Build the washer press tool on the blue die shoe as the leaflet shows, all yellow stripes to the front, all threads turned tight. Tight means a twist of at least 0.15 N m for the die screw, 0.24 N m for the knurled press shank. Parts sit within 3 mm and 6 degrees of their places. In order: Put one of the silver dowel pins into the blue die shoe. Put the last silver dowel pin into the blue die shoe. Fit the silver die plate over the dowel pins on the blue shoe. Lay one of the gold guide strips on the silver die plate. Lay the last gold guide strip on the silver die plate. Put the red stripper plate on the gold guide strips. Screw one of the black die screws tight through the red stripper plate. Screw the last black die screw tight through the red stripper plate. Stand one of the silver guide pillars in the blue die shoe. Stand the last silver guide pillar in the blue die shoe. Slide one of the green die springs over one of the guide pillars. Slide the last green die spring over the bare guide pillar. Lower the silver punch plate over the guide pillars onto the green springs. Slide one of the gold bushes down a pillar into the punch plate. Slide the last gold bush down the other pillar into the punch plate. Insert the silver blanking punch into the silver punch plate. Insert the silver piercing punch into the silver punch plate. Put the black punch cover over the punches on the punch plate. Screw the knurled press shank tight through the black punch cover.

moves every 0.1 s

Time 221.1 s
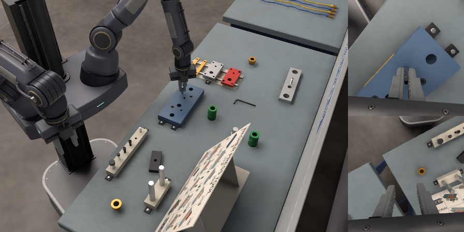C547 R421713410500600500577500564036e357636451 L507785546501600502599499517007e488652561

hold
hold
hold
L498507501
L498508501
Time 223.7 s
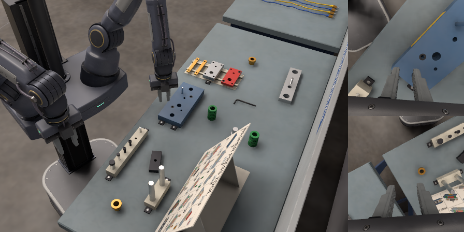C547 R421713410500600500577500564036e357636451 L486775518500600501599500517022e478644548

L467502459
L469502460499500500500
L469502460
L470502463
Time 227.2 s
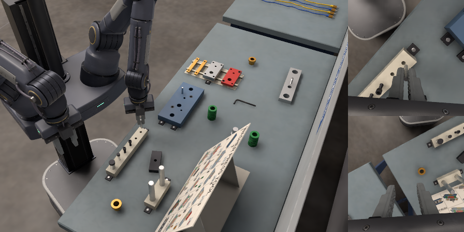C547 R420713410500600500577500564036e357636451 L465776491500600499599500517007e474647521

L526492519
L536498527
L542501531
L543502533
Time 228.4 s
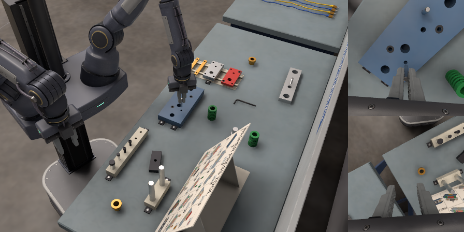C547 R421713410500600500577500564036e357636451 L506777520500600499599500517007e486649553

hold
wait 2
L498499500
L498499499
hold
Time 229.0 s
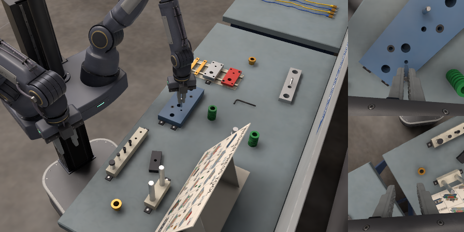C547 R421713410500600500577500564036e357636451 L505777520500600499599500517007e486649553

hold
hold
L499507501
L499513501
L499511500
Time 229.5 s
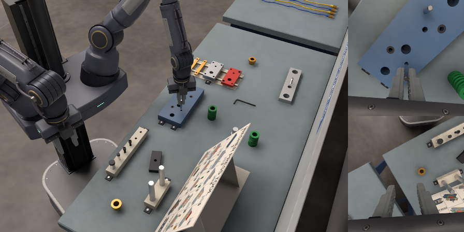C547 R421713410500600500577500564036e357636451 L505780520500600499599500517007e488651551

L499507500
L499506500
L499507501
L498507501
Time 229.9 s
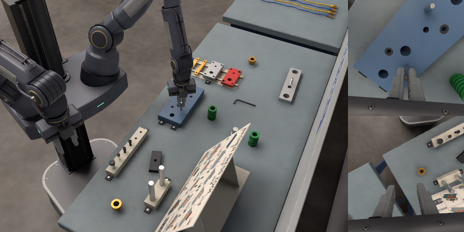C547 R421713410500600500577500564036e357635451 L505783520500600499599500517007e490653549

L498507501
hold
L498506501
hold
L498505501
hold
L498507501
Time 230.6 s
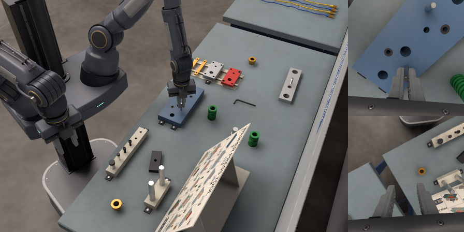C547 R421713410500600500577500564036e357636451 L505783520501600499599499517007e490653549

L498508501
L498508501
hold
hold
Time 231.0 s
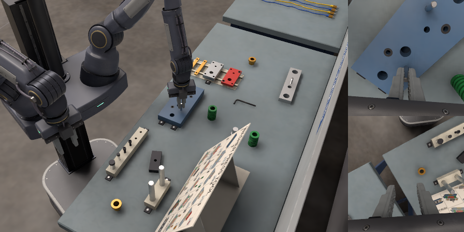C547 R421713410500600500577500564036e357636451 L505784520501600499599499517007e491654548

hold
L499507502
L499508502
L499508502
hold
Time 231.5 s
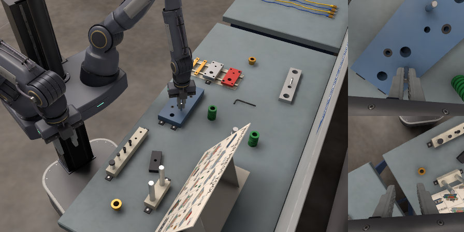C547 R421713410500600500577500564036e357636451 L505785520500600499599500517007e491654548

hold
L499507502
L499508502
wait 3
L499507502
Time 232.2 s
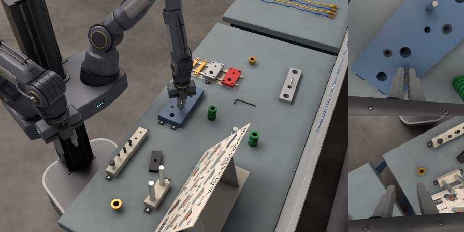C547 R420713410500600500577500564036e357636451 L505785520500600499599500517007e491655548

L499508503
hold
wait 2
L499503502
L498500501501500501510
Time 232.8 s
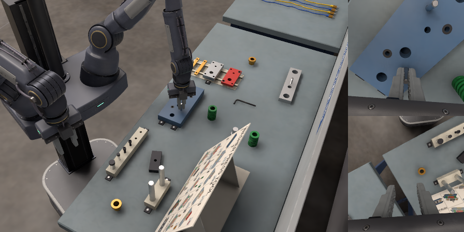C547 R420713410500600500577500564036e357636451 L505786520500600499599500517007e492655548

L498499501501500500506
L498499501500500500500
hold
L500498500
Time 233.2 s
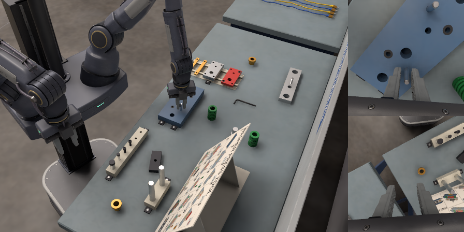C547 R421713410500600500577500564036e357636451 L505786520500600499599500517017e491655548

L500490500
L499481500
L499482500
L499488500501500500500
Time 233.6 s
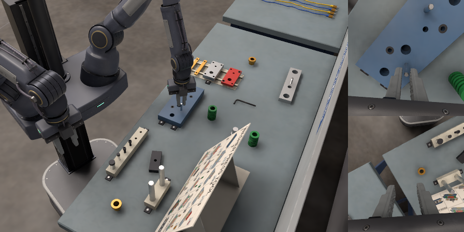C547 R421713410500600500577500564036e357636451 L505780520500600499599500517013e488651551

L499494500
hold
hold
L499499501500500500487
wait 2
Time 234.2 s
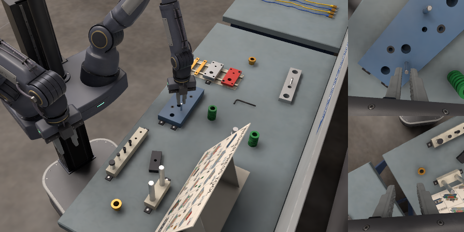C547 R421713410500600500577500564036e357636451 L505778520500600500599500516013e487650552

hold
L500500500
hold
hold
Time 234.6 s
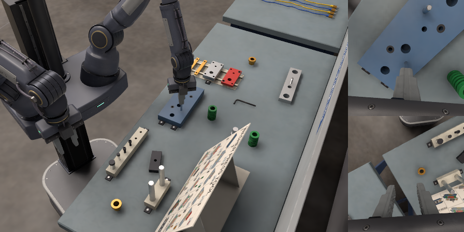C547 R421713410500600500577500564036e357636451 L505778520500600500599500516000e487650552

L499502500
L499505500
hold
hold
L499504501
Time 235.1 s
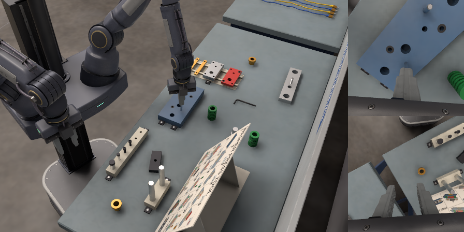C547 R421713410500600500577500564036e357636451 L505779520500600500599500517000e488651551

L498506501
L498507501
hold
hold
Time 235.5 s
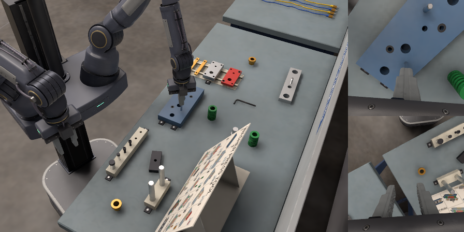C547 R421713410500600500577500564036e357636451 L505779519501600500599499517000e488651551

hold
L498509503
L497511504e508508499
L497511504
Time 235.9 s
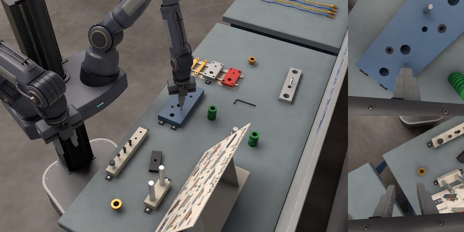C547 R421713410500600500577500564036e357636451 L505781520501600500599499517000e488652551

hold
hold
L498503501
L499498501500499501500
L500491502500498500500
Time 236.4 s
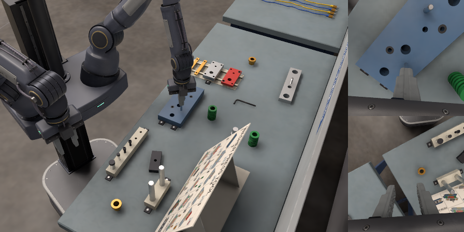C547 R421713410500600500577500564036e357636451 L506780520500600500598500518000e488652552

L502486505500495500500
L508487516500484500500
L515493529500471500540
L521499538500461500540
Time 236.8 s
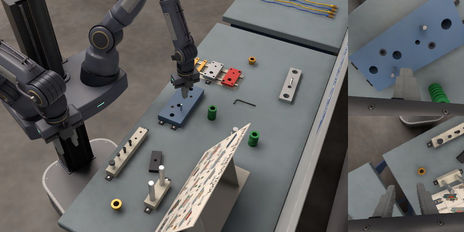C547 R421713410500600500577500564036e357636451 L509776527500600500592500540000e485649556

L525502544500455500540
L526504546500453500540
L526505547500453500540
L525505546500454500540
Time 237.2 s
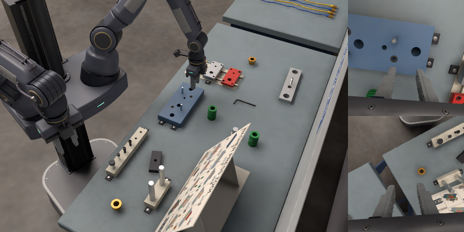C547 R421713410500600500577500564036e357636451 L523778549500600500535500594041e486650562

L525505545500454499540
L525505545500454499528
L526505546500453500500
L525505545500454500500
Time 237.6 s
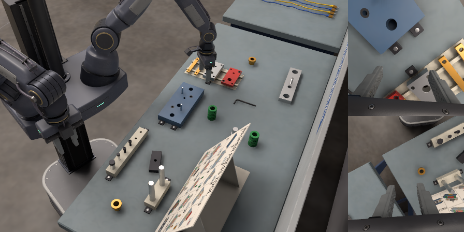C547 R421713410500600500577500564036e357636451 L534780569500600499465501594076e490655566

L524505544501455500500
L523505542501457500500e513518509
L520504536500463500500e512517509
L514502527500472499500e509513505
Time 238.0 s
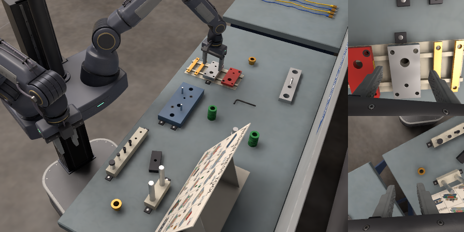C547 R421713410500600500577500564036e357635451 L544782586499600500417500556076e496663569

L508501515500484499500
L503500507500493500500
hold
hold
hold
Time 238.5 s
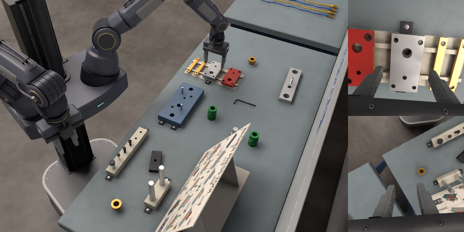C547 R421713410500600500577500564036e357635451 L546783589499600499412500547076e498666570

L499508500
L499517499
L499519499
L499516500
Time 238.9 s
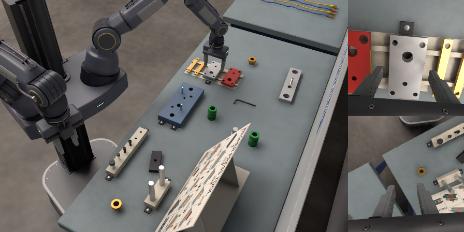C547 R421713410500600500577500564036e357635451 L546789588500600500412500548076e500669570

L498512500
L498509500500500499460
L499504500501500499460
L499501500500500500460
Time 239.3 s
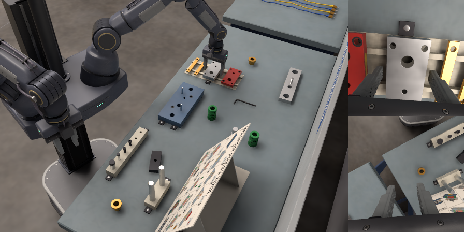C547 R421713410500600500577500564036e357635451 L546793588500600500412500548076e502672570

L499499500500500500500
L498499501500500500460
L499499500500500500460
L499499500500500500490
L499499500500500500490
L499499500500500500490
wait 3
L498491499
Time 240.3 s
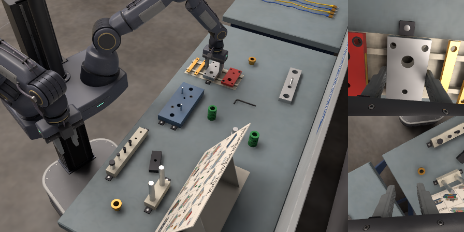C547 R421713410500600500577500564036e357635451 L546793588500600500412500548060e502672571

L497484495
L493479483
L487477469
L484480459
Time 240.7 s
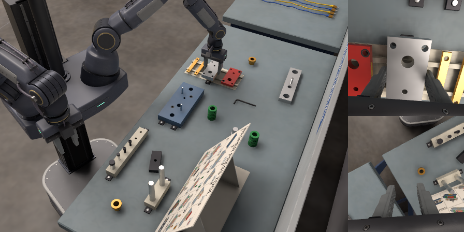C547 R421713410500600500577500564036e356635451 L543787581500600500412500548060e499665566

L482484453
L480486450
L481486453
L481486452
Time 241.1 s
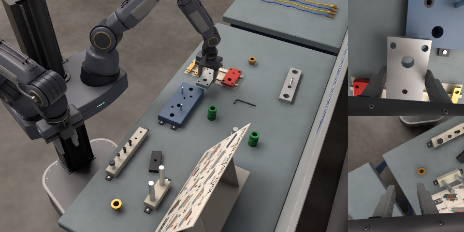C547 R421713410500600500577500564036e357635451 L536783563500600500412500548060e493657555

L480486451
L480487450
L480487450
L482487455
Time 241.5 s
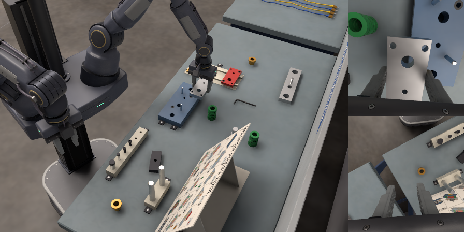C547 R421713410500600500577500564036e357635451 L527778538500600500412500548060e488651544

L484488461
L488491472
L492494483
L496495492
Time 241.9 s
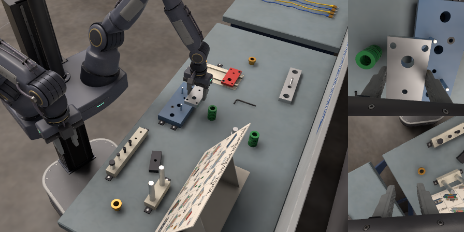C547 R421713410500600500577500564036e356635451 L522775525500600500412500548060e484649537

hold
hold
hold
hold
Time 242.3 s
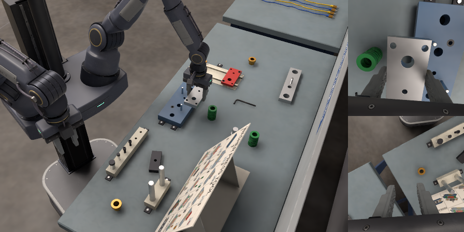C547 R421713410500600500577500564036e356635451 L522775525500600500412500548060e483649537

L491497505
L481498510
L474500513
L472502514
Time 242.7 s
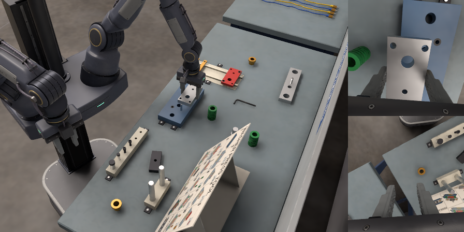C547 R421713410500600500577500564036e356635451 L514776529500600500412500548060e481647539

L474503514
L477504512
L487504507
L496503502
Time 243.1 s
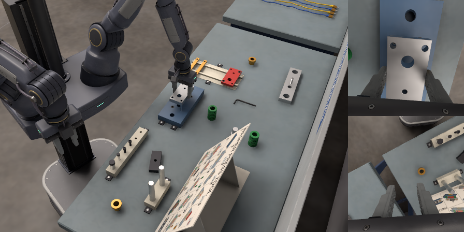C547 R421713410500600500577500564036e357635451 L506779533500600500412500548060e481646540

L499503500
L499503500
hold
hold
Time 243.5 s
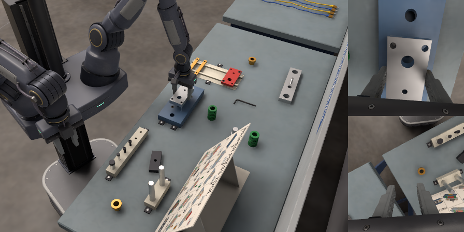C547 R421713410500600500577500564036e357635451 L506781533500600500412500548060e483648540

hold
L499507500
L499516500
L499517500
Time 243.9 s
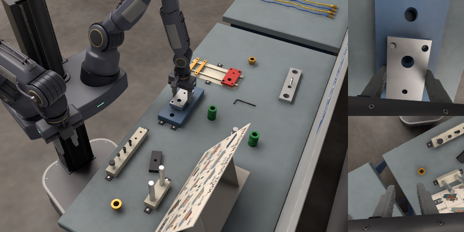C547 R421713410500600500577500564036e357635451 L506787533500600500412500548060e487651538

L499509500
L499503501
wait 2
L499497500
L499500500500500500510
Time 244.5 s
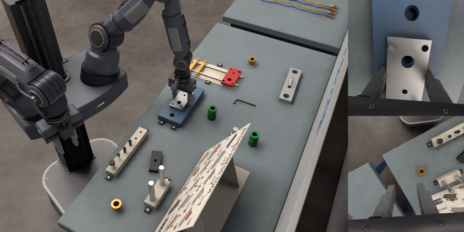C547 R421713410500600500577500564036e357635451 L506789533500600500412500548060e489654537

hold
hold
hold
L499497501
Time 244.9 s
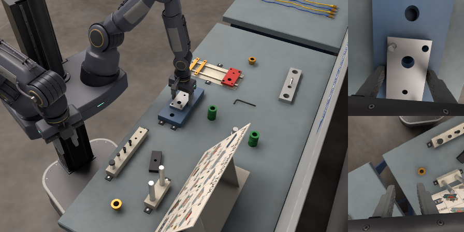C547 R421713410500600500577500564036e357635451 L506789533500600500412500548070e490654537

L499483501
L499471502
L500470508e478479516
L502478517500500500460e484486521
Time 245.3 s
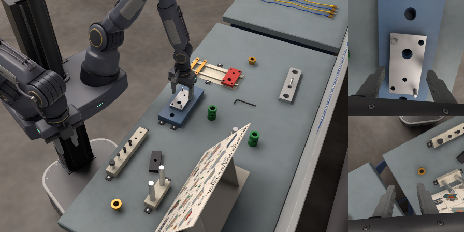C547 R421713410500600500577500564036e357635451 L507781534500600500412500548070e482647542

L506486531500500500460e492492525
L508494543500500500460e499498528
L510500549
L510505549500500500465
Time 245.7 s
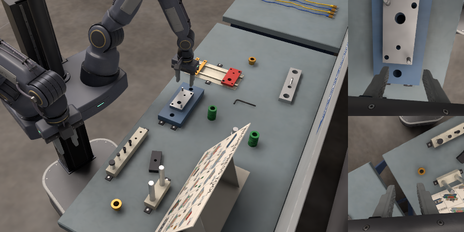C547 R421713410500600500577500564036e357635451 L510776551500600500412500548049e481645554

L510507550
L510509549
L510509549
L509508548
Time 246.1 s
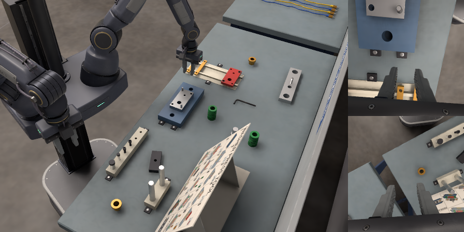C547 R421713410500600500577500564036e357635451 L515780572500600499412500548028e485650565

L509508549
L509508548
L508508543
L507507537
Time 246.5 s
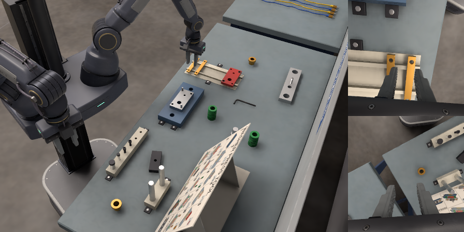C547 R421713410500600500577500564036e357635451 L520784593500600499412500548028e488656575

L505504527
L503502517
L501500508
hold
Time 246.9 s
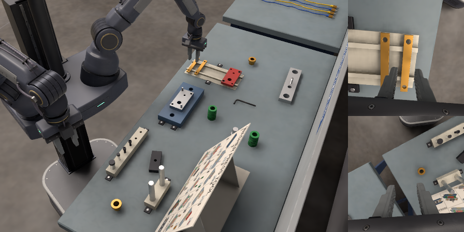C547 R421713410500600500577500564036e357636451 L522786601500600500412500548028e489659579

L498499500
hold
L498501500
L499509500
L499517500
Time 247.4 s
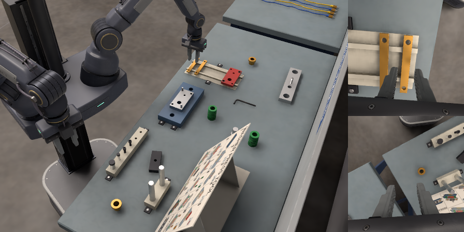C547 R421713410500600500577500564036e357635451 L522788601500600500412500548028e490661580

L499517501
L499513501500500499472
L499507500
hold
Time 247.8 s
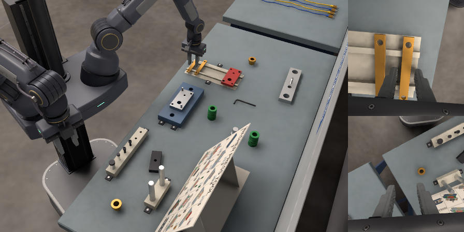C547 R421713410500600500577500564036e357635451 L522794601500600500412501548024e493665581

L499499500
hold
hold
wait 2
L498490499
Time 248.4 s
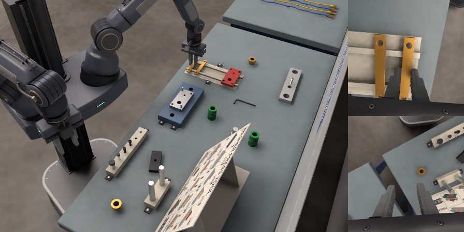C547 R421713410500600500577500564036e357635451 L522794601500600500412501548015e493665581

L497482495
L493480481
L489481467
L486481458
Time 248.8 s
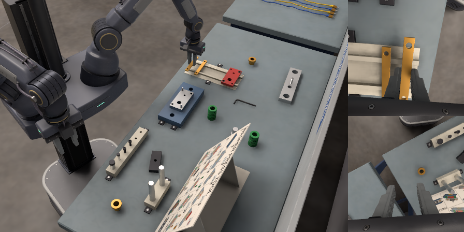C547 R421713410500600500577500564036e357635451 L519786594501600500412501548015e489658576

L485482453
L484483451
L484483450
L484484450
